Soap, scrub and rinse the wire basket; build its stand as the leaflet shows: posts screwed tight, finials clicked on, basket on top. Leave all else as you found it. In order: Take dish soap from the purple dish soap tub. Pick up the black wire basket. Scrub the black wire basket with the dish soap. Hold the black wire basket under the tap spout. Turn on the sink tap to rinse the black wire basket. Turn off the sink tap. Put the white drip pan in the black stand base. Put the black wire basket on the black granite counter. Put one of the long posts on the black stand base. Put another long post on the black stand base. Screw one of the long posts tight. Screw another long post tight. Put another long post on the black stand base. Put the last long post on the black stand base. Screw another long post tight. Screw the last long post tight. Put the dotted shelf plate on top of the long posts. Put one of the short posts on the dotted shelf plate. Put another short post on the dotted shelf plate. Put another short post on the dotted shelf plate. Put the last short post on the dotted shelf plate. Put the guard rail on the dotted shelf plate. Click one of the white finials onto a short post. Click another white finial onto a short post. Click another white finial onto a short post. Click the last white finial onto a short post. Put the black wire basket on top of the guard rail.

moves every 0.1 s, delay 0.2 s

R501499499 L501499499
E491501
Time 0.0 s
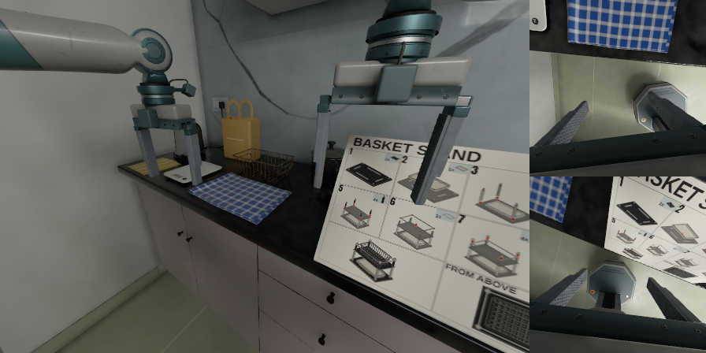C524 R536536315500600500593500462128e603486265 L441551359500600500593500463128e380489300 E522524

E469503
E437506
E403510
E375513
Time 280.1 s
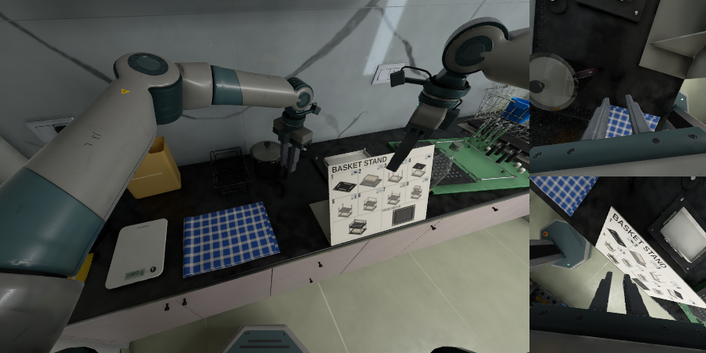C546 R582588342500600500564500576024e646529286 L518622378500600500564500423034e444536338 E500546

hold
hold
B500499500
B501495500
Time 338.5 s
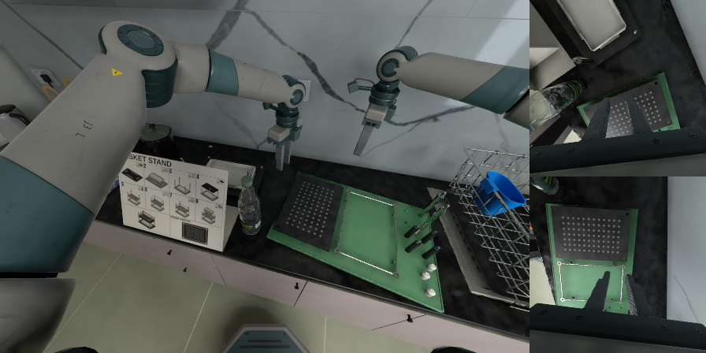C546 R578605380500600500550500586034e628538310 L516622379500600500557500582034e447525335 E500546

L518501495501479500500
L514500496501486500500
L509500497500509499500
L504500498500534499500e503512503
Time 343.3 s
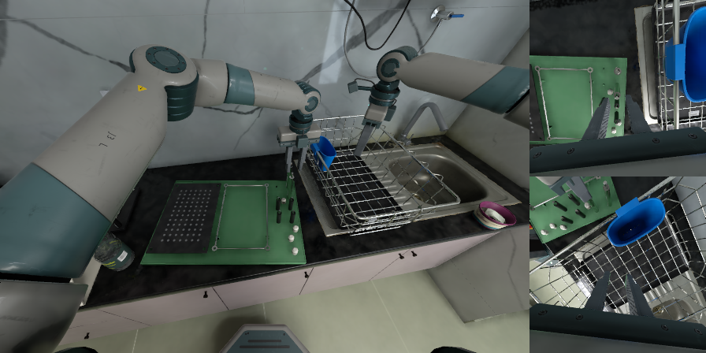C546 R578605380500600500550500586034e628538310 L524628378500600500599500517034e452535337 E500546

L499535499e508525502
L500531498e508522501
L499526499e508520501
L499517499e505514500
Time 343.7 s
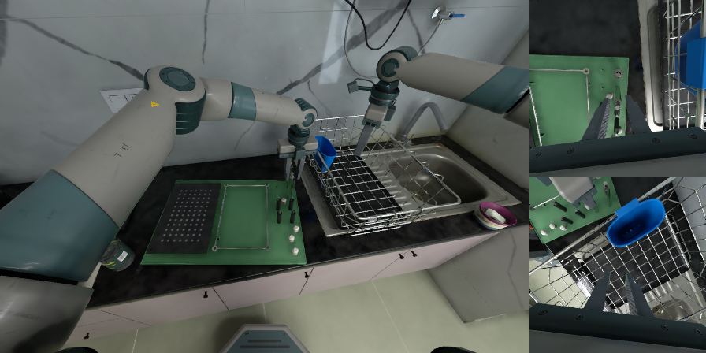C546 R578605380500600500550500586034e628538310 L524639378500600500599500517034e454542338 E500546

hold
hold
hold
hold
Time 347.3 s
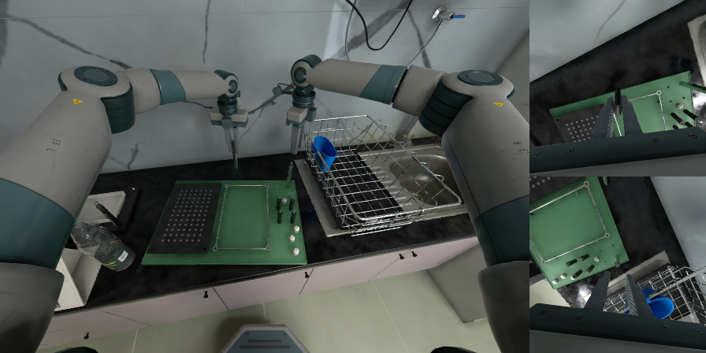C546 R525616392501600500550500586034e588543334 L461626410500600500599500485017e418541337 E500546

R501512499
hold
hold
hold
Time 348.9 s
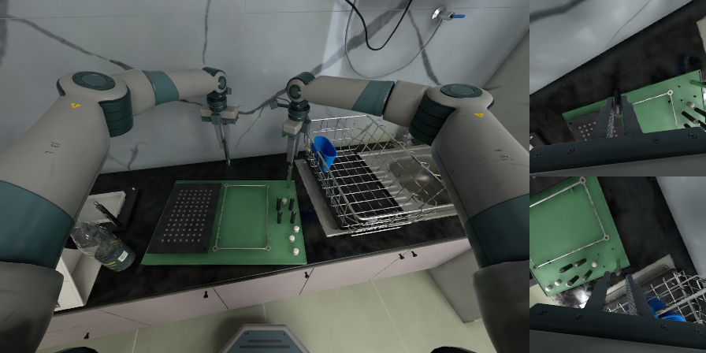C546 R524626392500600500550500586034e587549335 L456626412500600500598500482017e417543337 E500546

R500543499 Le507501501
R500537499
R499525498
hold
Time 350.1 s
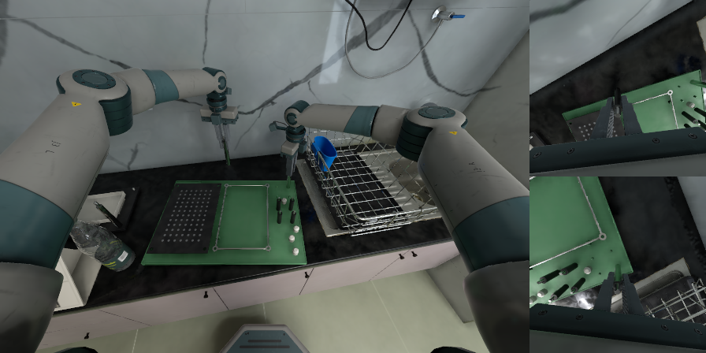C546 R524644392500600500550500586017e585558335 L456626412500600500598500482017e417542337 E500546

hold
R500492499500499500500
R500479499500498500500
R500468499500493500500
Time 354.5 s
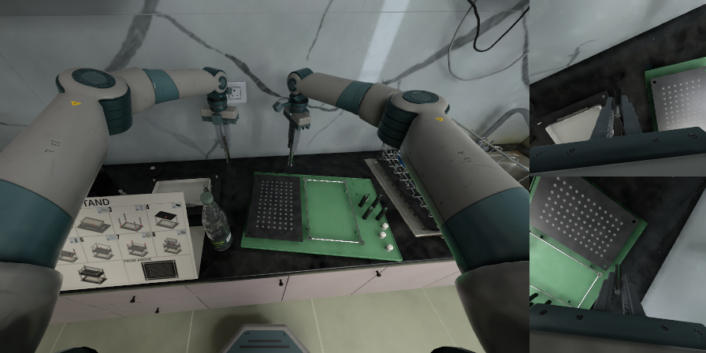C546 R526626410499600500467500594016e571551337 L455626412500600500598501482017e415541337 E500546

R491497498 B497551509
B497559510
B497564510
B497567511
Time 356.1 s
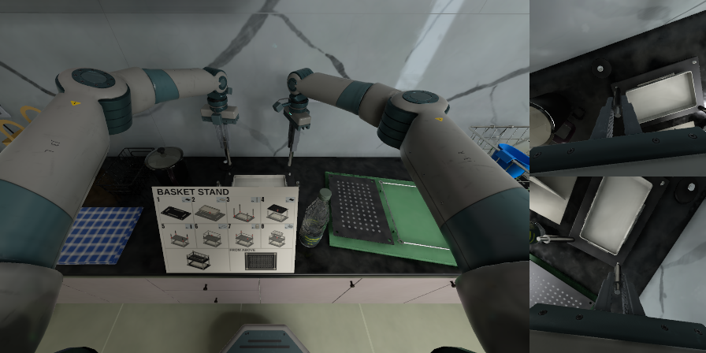C546 R526626410500600500467500594016e573551338 L456626412500600500598500482017e417541337 E500546

hold
hold
hold
hold
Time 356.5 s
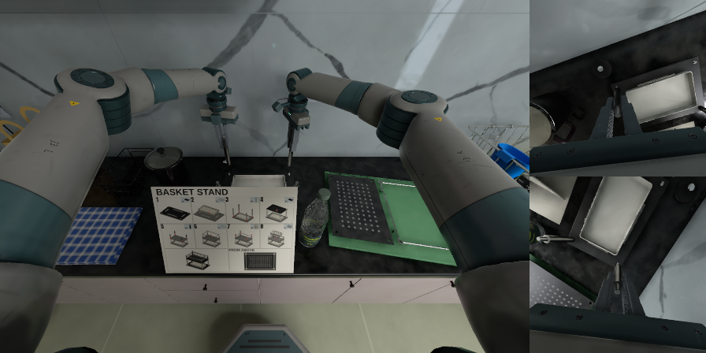C546 R526626410500600500466500594016e573551338 L456626412500600500598500482017e417541337 E500546

R502508499 L500507497
R503517499 L498516496
R504526500 L497526496
R504528501 L497529496
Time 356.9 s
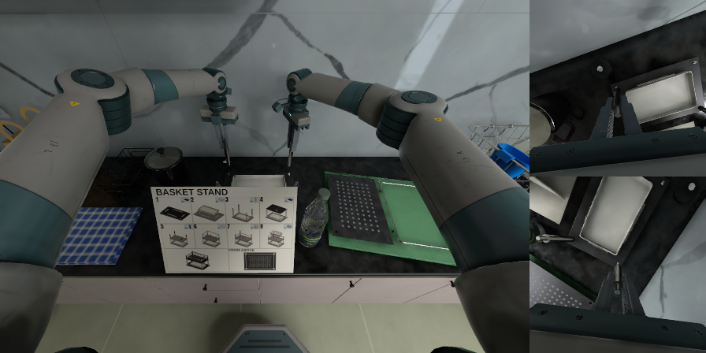C546 R526628410500600500466500594016e572553338 L455628412500600500598500482017e416542337 E500546

R504526501 L498526497
R503521500 L498521497
R501513498 L499512497
R501506498
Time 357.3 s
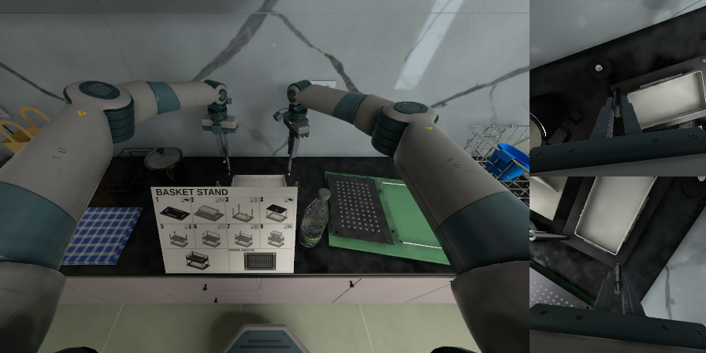C546 R527637411500600500466500594016e572558338 L455637411500600500598500482017e416548337 E500546

hold
hold
hold
R499500498 L500500498
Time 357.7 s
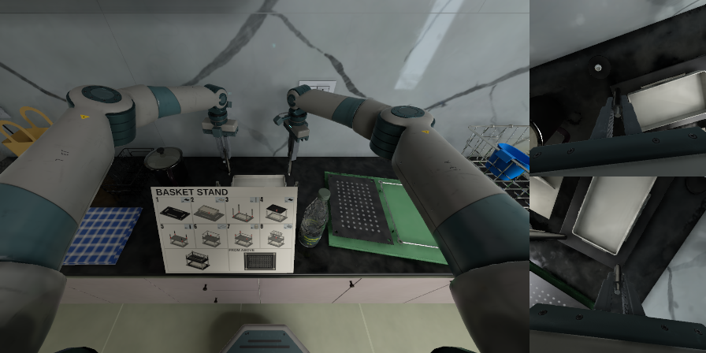C546 R527639411500600500466500594016e572559338 L454638411500600500598500482017e416549337 E500546

R498501498 L499502498
R499503498 L499504498
R500505498 L499506498
R500507498 L499507498
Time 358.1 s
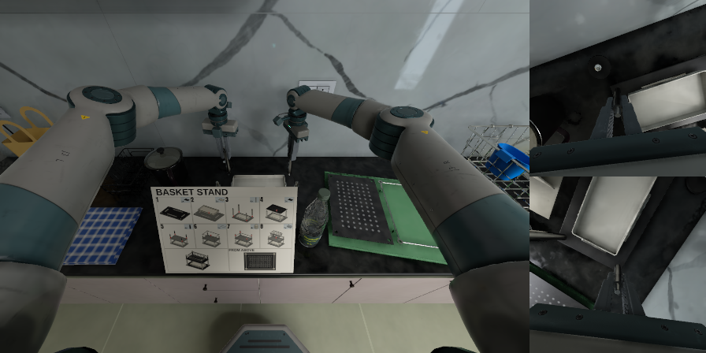C546 R527639411500600500466500594016e571560338 L454639411500600500598500482017e416549337 E500546

R500507498 L500506498
L500504499
hold
hold
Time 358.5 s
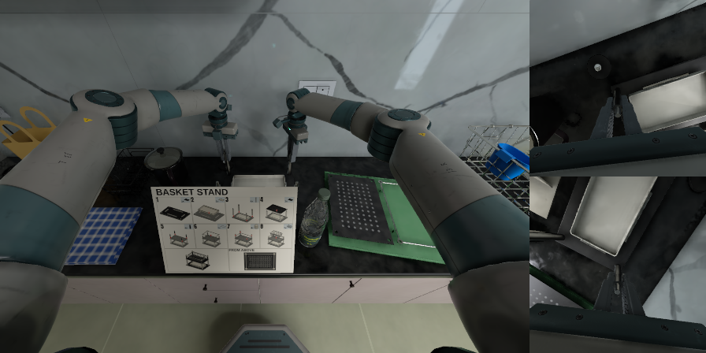C546 R527642411500600500466500594016e571561338 L454642411500600500598500482017e416551337 E500546

hold
R501500498500521500500e493500501 L500501498500523500500e507504501
R501500498500542500500 L500501498500546500500
R501500498500560500500 L501501498500565500500
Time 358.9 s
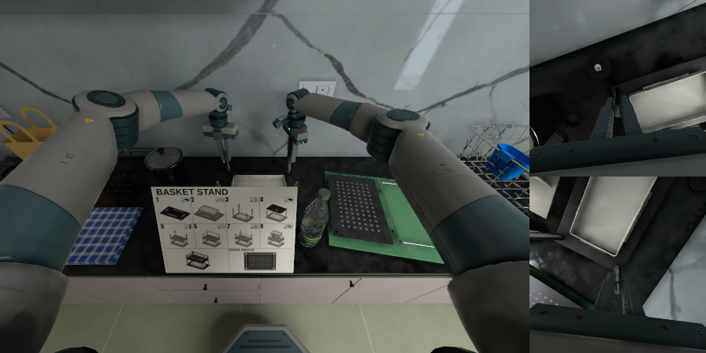C546 R527642411500600500470500595016e571561338 L454642412500600500598500478017e416551338 E500546

R501500498500565500500 L501501498500571500500e504510500
R501500498500566500500e493502501 L500501498501573500500
R501500498500567500500 L500501498501574500500
R501500498500567500500 L500501498501574500500
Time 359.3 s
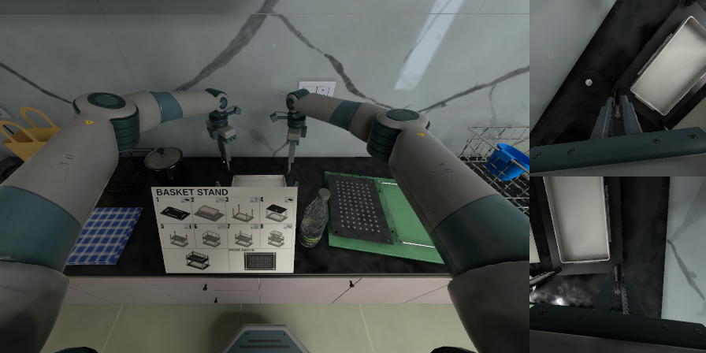C546 R527642411500600500538500592016e570561338 L454642411500600500556500417017e416552338 E500546

R501500498500567500500e494501501 L500501498501574500500e505509500
R501500498500567500500 L500501498501574500500
R501500498500567500500 L500501498501574500500
R501500498500567500500 L500501498501574500500e503507501
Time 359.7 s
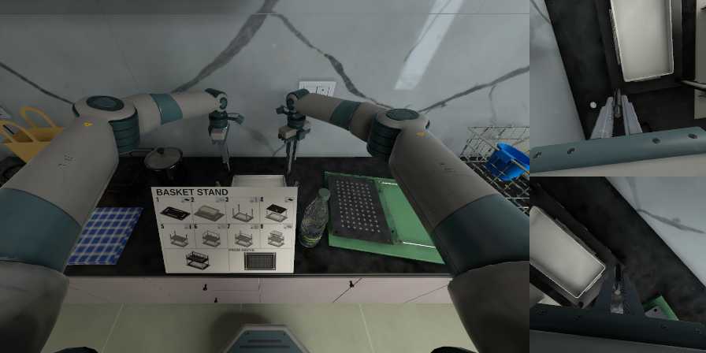C546 R527642411500600500591500540016e570560338 L454642411500600500477500403017e415553337 E500546

R501500497500567500500 L500501498501574500500
R501500497500567500500e494500501 L500501498501574500500
R501500497500567500500 L500501498501574500500
R500500497500567500500 L500501499501573500500e504508501
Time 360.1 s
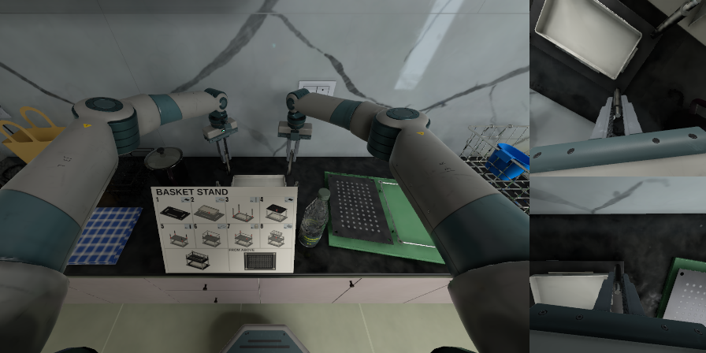C546 R527642411500600500594500466016e570560338 L454642411500600500412500452017e415555337 E500546

R500500498500567500500 L500501499501570500500
R500500498500567500500e493500500 L500501499501551500500
R500500498500567500500
R500500498500567500500
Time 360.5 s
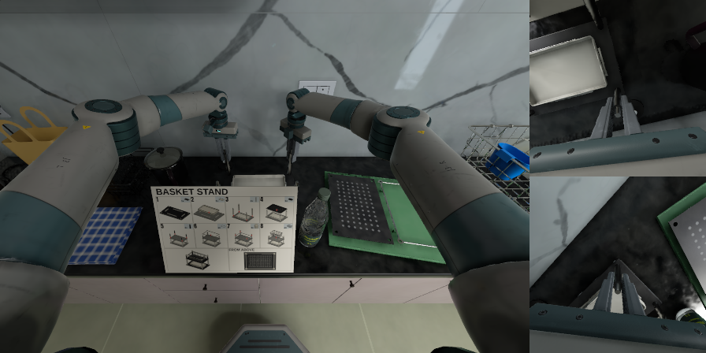C546 R527642411500600500544500410016e570559338 L454641411500600500404500526017e414556337 E500546

R500500498500567500500
R500500498500567500500e494503500
R500500498500563500500
R500500498500546500500
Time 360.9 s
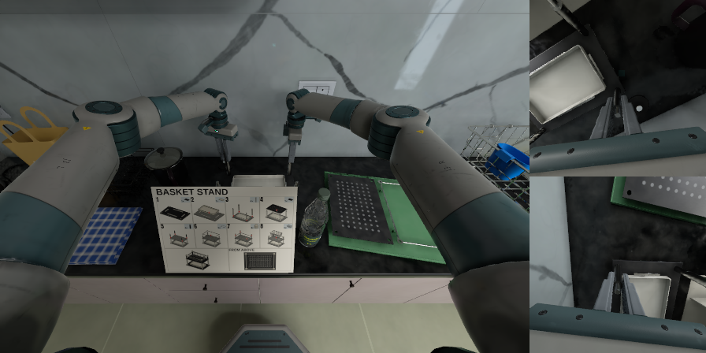C546 R527642411500600500470500405016e570559338 L454642411500600500406500535017e414556337 E500546

hold
hold
hold
hold
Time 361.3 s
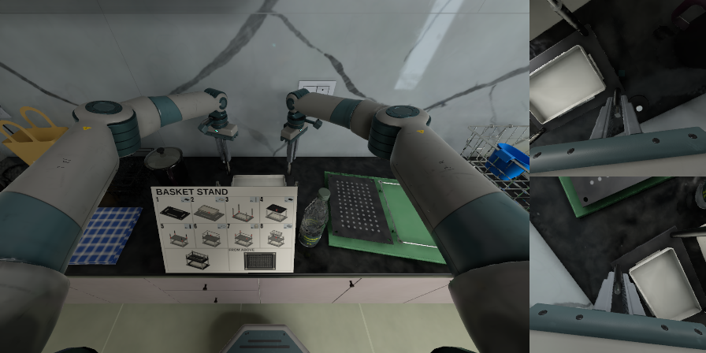C546 R527642411500600500435500424016e570559338 L454642411500600500406500535017e414556337 E500546

hold
R500500498500477500511e494501500 L501501499500478500511
R500500498500453500500 L501501499500454500500
R500500498500434500500 L501500499501435500500e506499501
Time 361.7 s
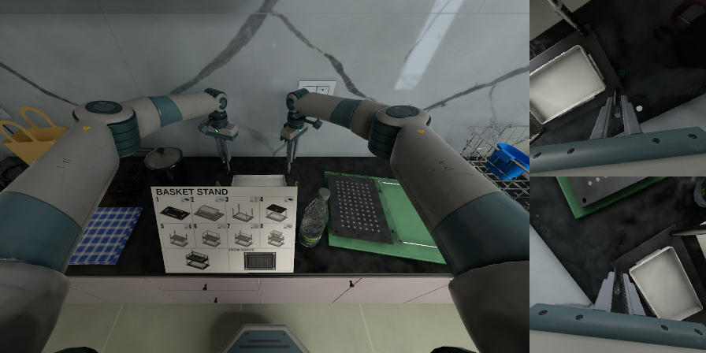C546 R527642411500600500438500421018e570559338 L454642411500600500405500531028e415556337 E500546

R501498498500428500500 L501498499501429500500
R501498498500427500500 L500498498501428500500
R500498498500427500500e492503500 L500498498500427500500e507500501
R500499498500427500500 L500499498500427500500
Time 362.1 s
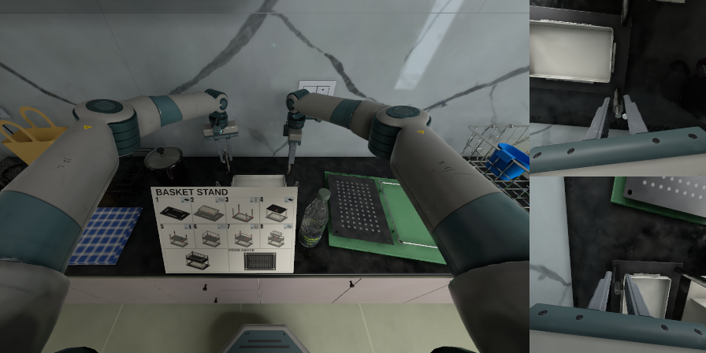C546 R527642411500600500510500401027e571560338 L454642411500600500410500457028e415555337 E500546

R500499498500427500500 L500499499500427500500e510497502
R500499498500426500500 L500499499500427500500
R501499498500426500500 L500499499500427500500
R501500498500426500500 L500499498500427500500
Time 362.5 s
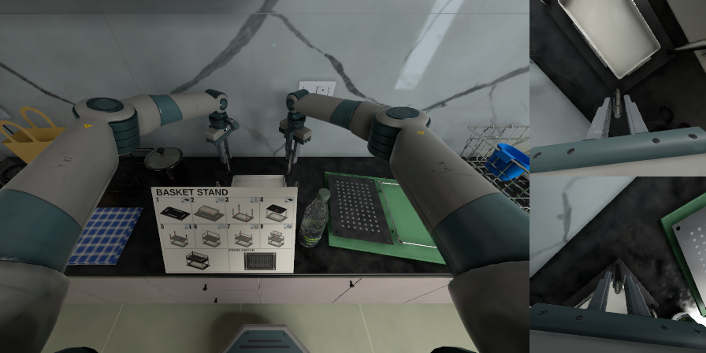C546 R527643411500600500580500441027e570560338 L454643411500600500471500404028e415554337 E500546

R501499498500427500500e494503500 L500499498500427500500e507499502
R500499499501427500500 L500499498500427500500
R500498499501427500500 L500498498500427500500
R500498498500427500500e493505500 L500498498500427499500e508499501
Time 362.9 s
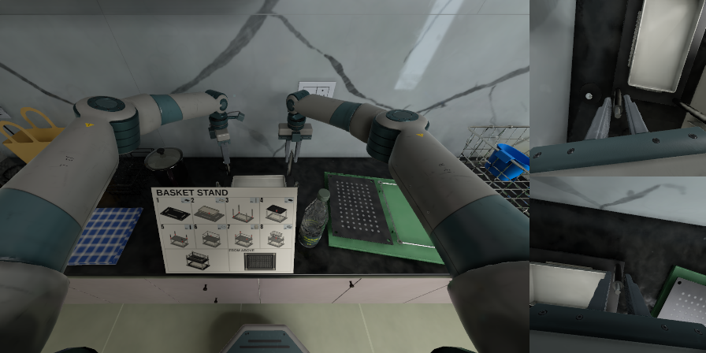C546 R527643411500600500598500520027e571561338 L454643411500600500551500414028e416553337 E500546

R500499498500427500500 L500499498500427499500
R500499498500427499500e492502500 L500499498500427500500
R500499498501426500500 L500499498500427500500
R500499499501426500500 L500498498500427500500e509499502
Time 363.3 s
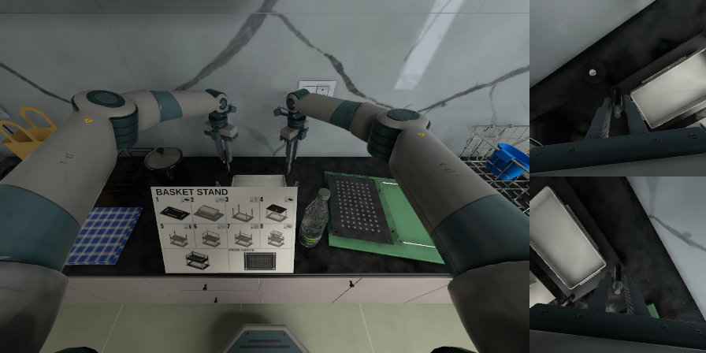C546 R527642411500600500551500586027e571561338 L454642411500600500598500479028e416551337 E500546

R501499499500426500500 L500498498500427500500
R501499498500427500500e492502501 L500498498500427500500e510498502
R500499498500427500500 L501499498500427499500
R500498498501427500500 L500499499500427499500e511498503
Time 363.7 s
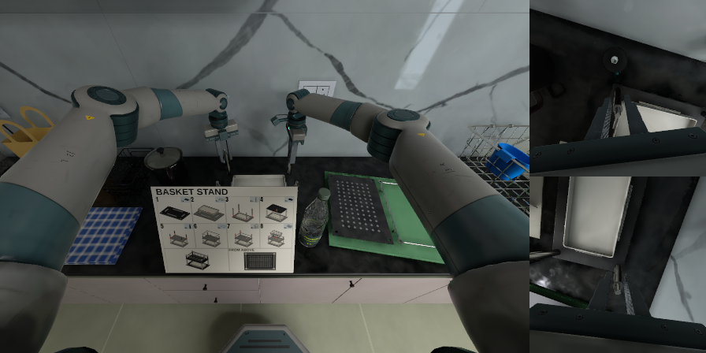C546 R527642411500600500470500595027e570561338 L454642411500600500581500558028e417549338 E500546

R500499498501427500500 L501499498500427499500
R501499498500427500500 L500498499500427500500
R501499498500427500500e492503501 L500498498500427500500e510500502
R500499499500426500500 L500499498500427500500
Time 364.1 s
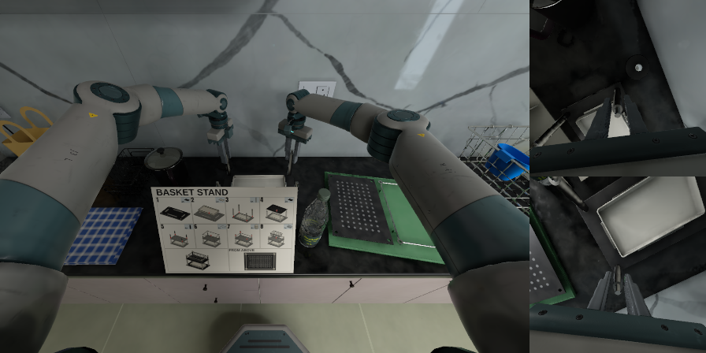C546 R527643411500600500409500542027e571562338 L454642411500600500512500599028e419547338 E500546

R500499499501430500500 L499499498500430500500e510499502
R500498498500450500500 L500499498500450500500
R500498498500472500500 L500498498500472500500
hold
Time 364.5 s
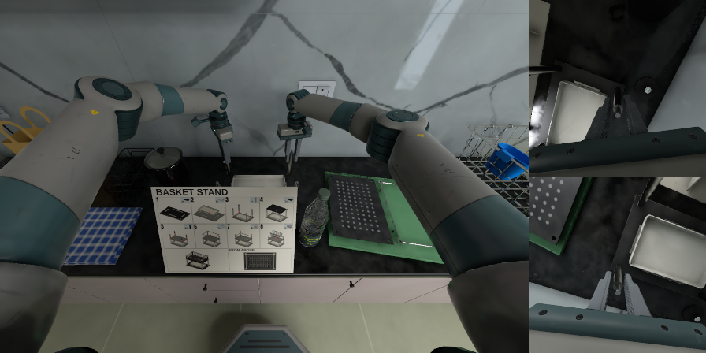C546 R527642411500600500406500467027e571562338 L454642411500600500439500579028e420545338 E500546

R500499498
hold
hold
L500499499
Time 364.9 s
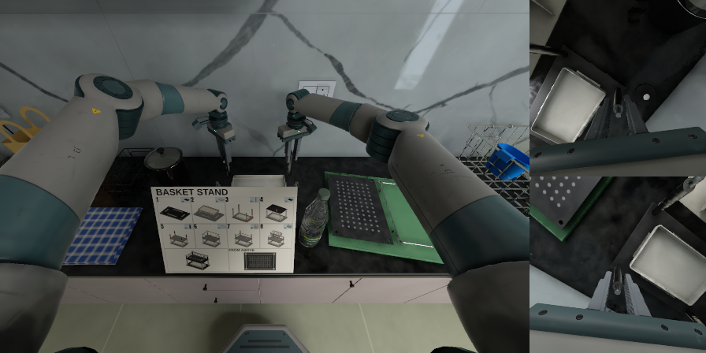C546 R527642411500600500409500458027e571562338 L454642411500600500432500573028e420544338 E500546

R500499498500504500472 L500499499500504500472
R501499499500523500500 L500499499500523500500
R500499499500546500500e492500500 L500499498501545500500
R500499499501563500500 L500499498501562500500
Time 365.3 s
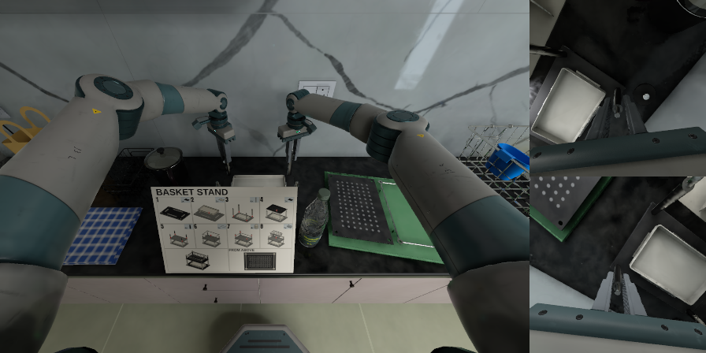C546 R527642411500600500407500464017e570562338 L454642411500600500437500577017e420545338 E500546

R500499499501571500500 L500499499500570500500
R501499499501573500500 L500499499500572500500
R501499499500574500500e493501500 L499499499500572500500
R501499499500574500500 L499499499501572500500
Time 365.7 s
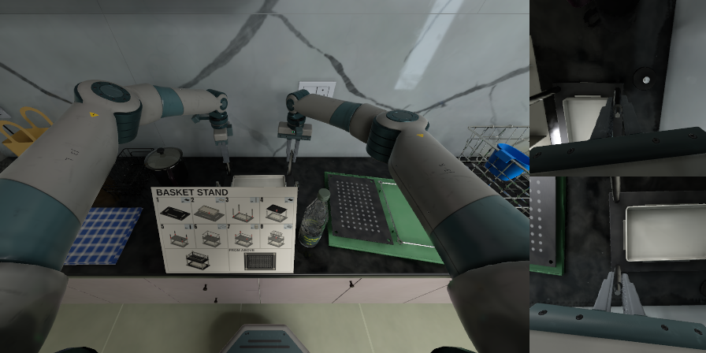C546 R527643411500600500411500547016e571562338 L454642411500600500515500599016e418548338 E500546

R501499499500573500500 L499499499501572500500
R501499498500573500500e494501501 L500499499501573500500e502510501
R501499498500573500500 L500499499501573500500
R501499498500574500500 L500499499501573500500
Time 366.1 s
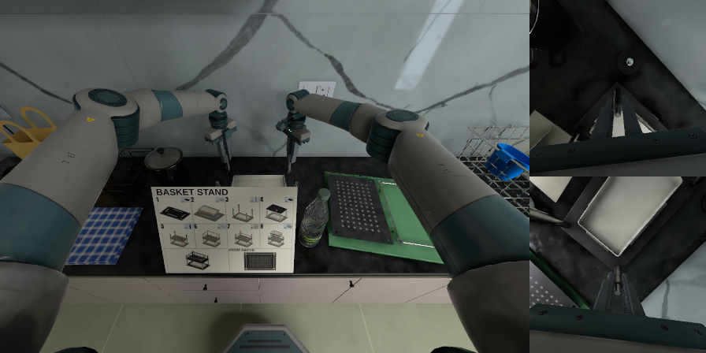C546 R527643411500600500465500594016e570562338 L454642411500600500577500564016e417551338 E500546

R501499498500574500500e492501502 L500499499501572500500e502509502
R501499498500574500500 L500499499501572500500
R501499498500573500500 L500499499501572500500e504507501
R501499498500573500500 L500499499501573500500
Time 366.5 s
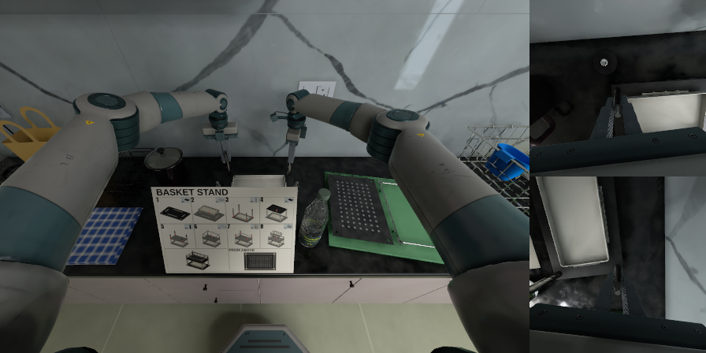C546 R527643411500600500546500589016e571561338 L454642411500600500599500487016e416553337 E500546

R501499498500573500500 L500499499501573500500
R501499497500574500500e492501502 L500499499501573500500e503507502
R501499497500574500500 L500499499501572500500
R501499497500574500500 L501499499501572500500
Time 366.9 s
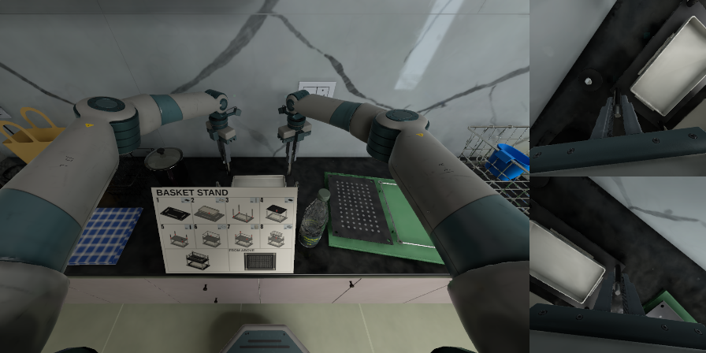C546 R527643411500600500597500525016e570561338 L454643411500600500558500418016e415554337 E500546

R501499497500573500500 L501499499501572500500e504508501
R501499497500573500500e493501501 L501499499501573500500
R500499497500573500500 L501499499500573499500
R500499498500574500500 L501499499500573499500e506506500
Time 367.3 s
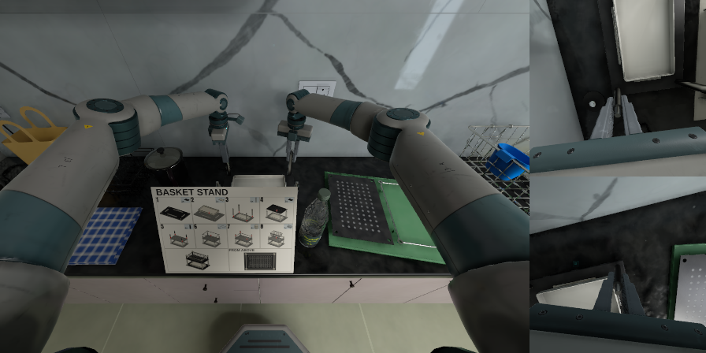C546 R527643411500600500584500445016e571560338 L454642411500600500480500402016e415555337 E500546

R500499498500574500500 L501499499500572500500
R500499498500574500500 L500499498500572500500
R500499498500573500500e493501500 L500499498500572500500e505506501
R500499498500573500500 L500499498500573500500
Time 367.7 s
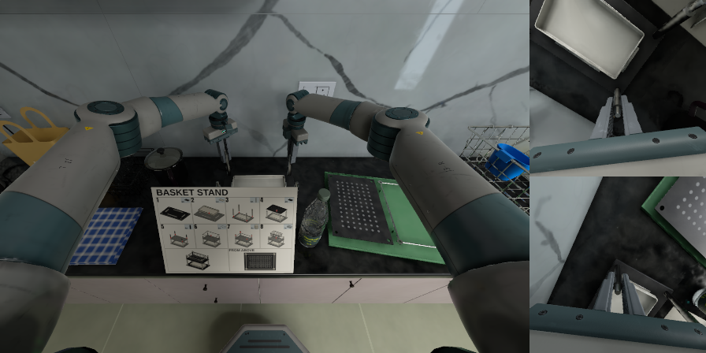C546 R527643411500600500515500401016e570561338 L454643411500600500414500449016e415557337 E500546

R500499498500569500500 L500499498500569500500
R500499498500550500500 L500499498500550500500
R500499498501528500500
L500499498500510500500
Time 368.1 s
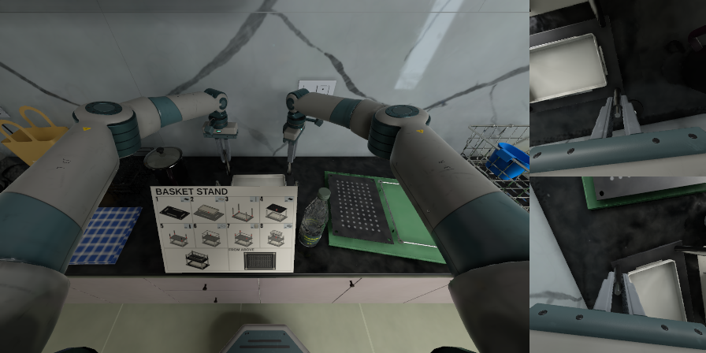C546 R527642411500600500442500418016e570559338 L454642411500600500403500522016e414557337 E500546

hold
hold
hold
R500499499500477500511e493501500 L500499498500477500511e509500501
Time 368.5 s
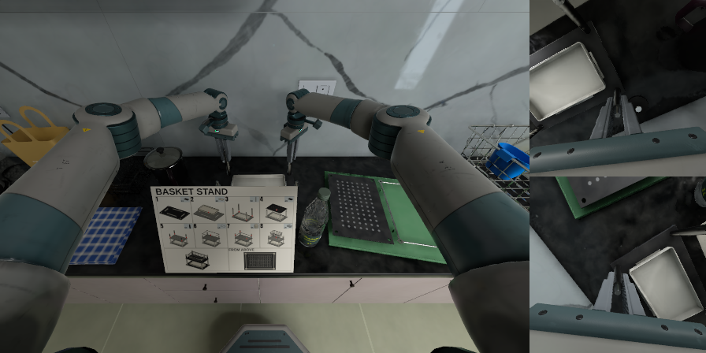C546 R527642411500600500435500424016e570559338 L454642411500600500405500531016e414557337 E500546

R500499499500454500500 L500499498500454500500
R500499498500435500500 L500499498500436500500
R500499498500429500500e494504500 L500499499500430500500e509500501
R501499498500427500500 L500499499500428500500
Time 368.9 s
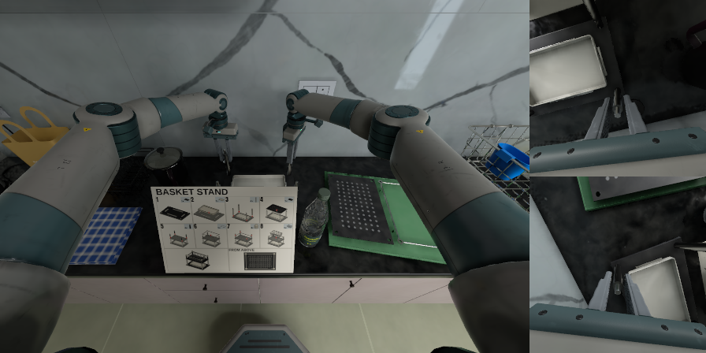C546 R527643411500600500469500405027e570560338 L454642411500600500400500492027e414557337 E500546

R501498499500426500500 L500498499500428500500
R501498498500426500500e494503500 L501498498500428500500e507500501
R500499498500427500500 L500498498500428500500
R500499498500427500500 L500498498500427500500e508499502
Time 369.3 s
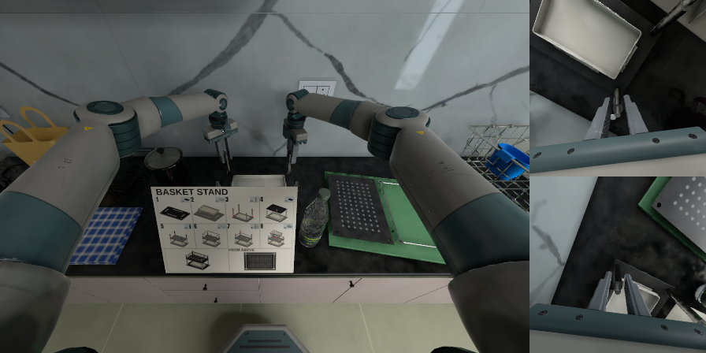C546 R527642411500600500549500413027e570560338 L454643411500600500437500422027e415556337 E500546

R500499498500427500500 L500498498500427500500
R501499498500426500500e493502501 L501499498500427500500e509499501
R501499498500426500500 L500499498500428500500
R501499498500426500500 L500499498500428500500
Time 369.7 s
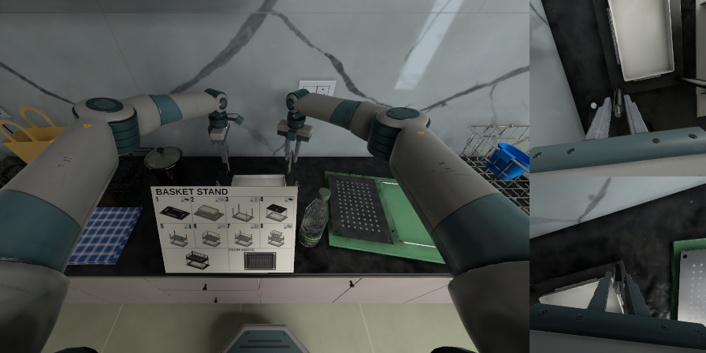C546 R527642411500600500598500478027e571560338 L454642411500600500515500401027e415554337 E500546

R500499498500427500500 L500499498500428500500e508499501
R500499498500427500500 L500499498500427499500
R500499498501427500500e494503502 L500498499500427500500
R500499498501427500500 L500498499500427499500
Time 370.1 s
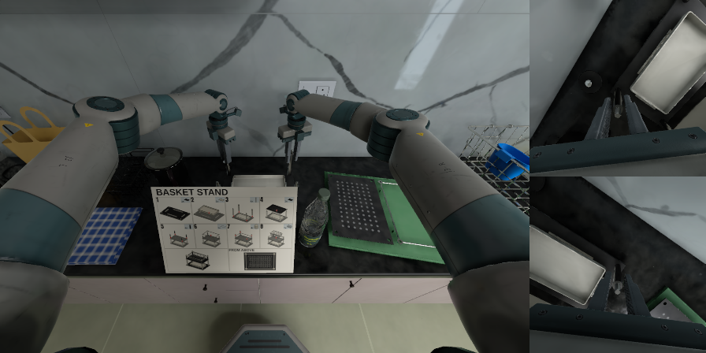C546 R527643411500600500582500558027e570561338 L454643411500600500583500444027e416553337 E500546

R501498499501427500500 L500499498500428500500e509500503
R501498498500426500500 L500499498500428500500
R500499498500426499500 L500499498500428500500
R500499498500426499500e492502500 L500499498500427499500e508499503
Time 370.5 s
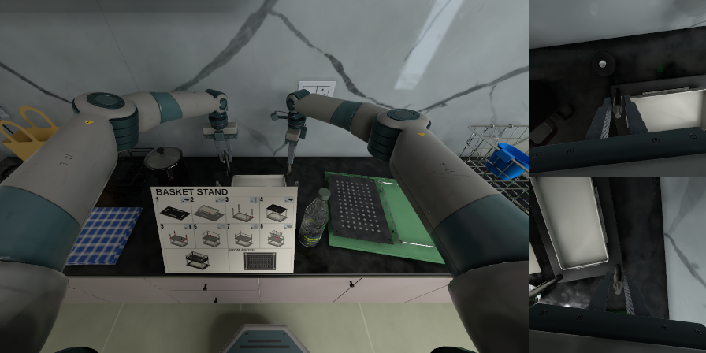C546 R527643411500600500512500599027e571561338 L454643411500600500597500522027e416552337 E500546

R500499499501427500500 L500499498500427499500
R500498499500427500500 L500498498500427500500
R501499498500427500500 L500498498500428500500e509498501
R500499498500426500500e492502501 L500498498500428500500
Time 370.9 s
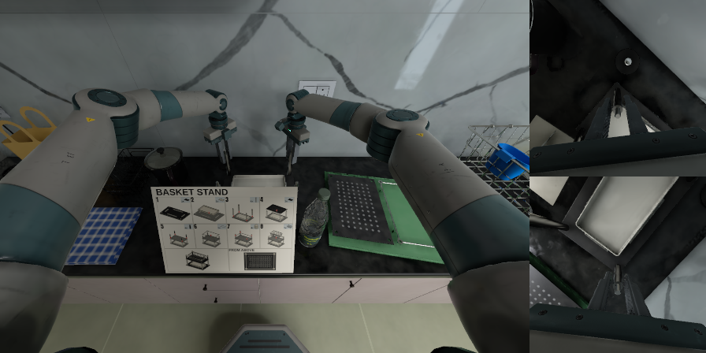C546 R527643411500600500434500575027e571561338 L454643411500600500549500587027e417550337 E500546

R500499498500426500500 L500499498500428500500
R500498499500427500500 L501498499500428499500
R500499498500431500500 L500499498500431500500
R500499498500450500500 L500498498500450500500e508501501
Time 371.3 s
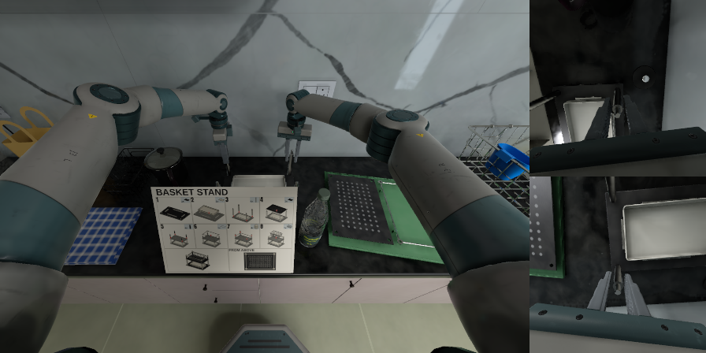C546 R527643411500600500400500502027e570562338 L454643411500600500470500595027e418548338 E500546

R501499498500472500500e495501500 L500499498
R501499498 L500498499500490500500
hold
hold
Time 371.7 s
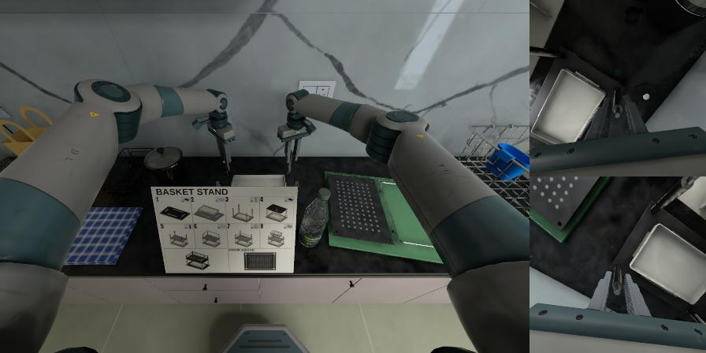C546 R527642411501600500409500459027e571561338 L454642411500600500432500574027e419546338 E500546

hold
hold
hold
L500499497
